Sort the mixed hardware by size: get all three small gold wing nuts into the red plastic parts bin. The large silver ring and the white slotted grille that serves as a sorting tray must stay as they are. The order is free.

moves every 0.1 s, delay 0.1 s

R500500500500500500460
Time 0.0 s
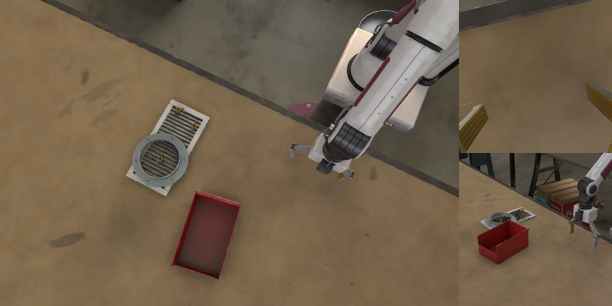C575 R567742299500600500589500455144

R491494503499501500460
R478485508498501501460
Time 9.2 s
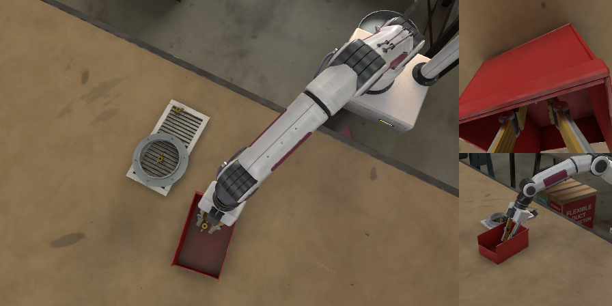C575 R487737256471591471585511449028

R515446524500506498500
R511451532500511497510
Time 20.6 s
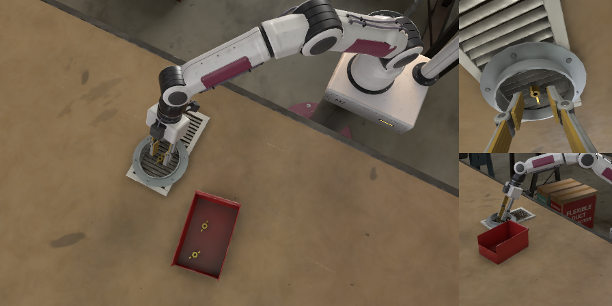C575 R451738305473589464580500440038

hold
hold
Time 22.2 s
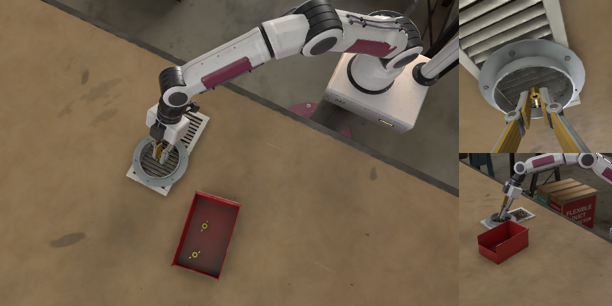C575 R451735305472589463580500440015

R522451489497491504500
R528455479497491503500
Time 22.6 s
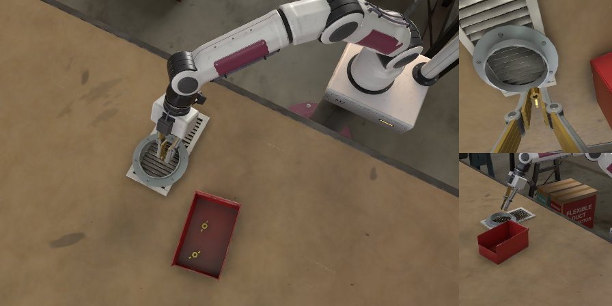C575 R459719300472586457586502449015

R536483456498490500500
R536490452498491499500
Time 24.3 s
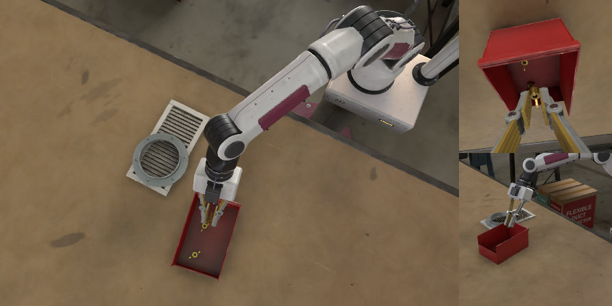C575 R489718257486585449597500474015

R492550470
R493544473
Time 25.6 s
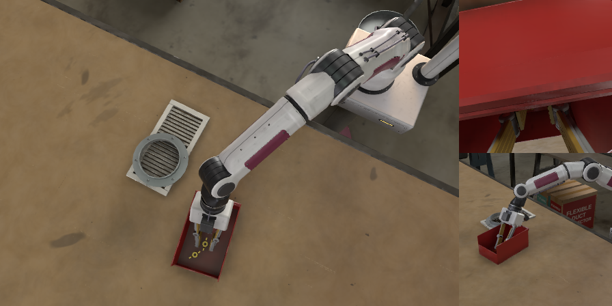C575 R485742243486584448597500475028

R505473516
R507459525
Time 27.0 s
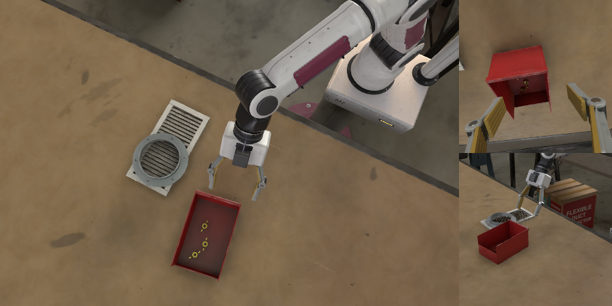C575 R505703276486584448597500474110

R501500500500500500530
R500501500
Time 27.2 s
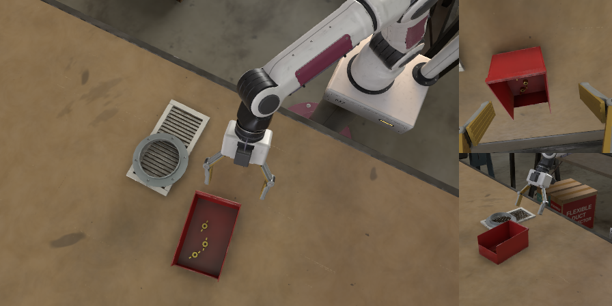C575 R505703276486584448597500474138

hold
hold
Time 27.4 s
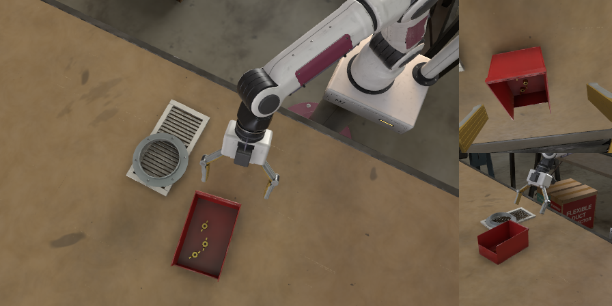C575 R505703276486584448597500474144

hold
hold
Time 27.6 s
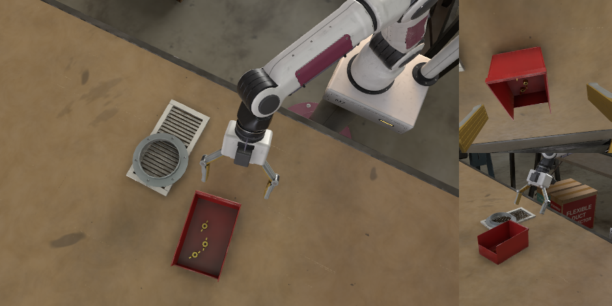C575 R505703276486584448597500474144

hold
hold
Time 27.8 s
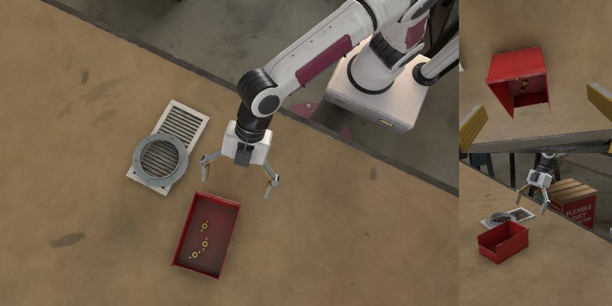C575 R505703276486584448597500474144

hold
hold
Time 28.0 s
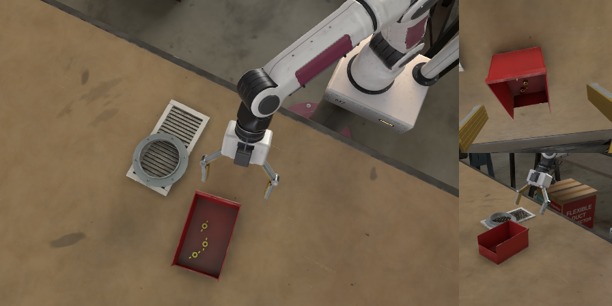C575 R505703276486584448597500474144

done
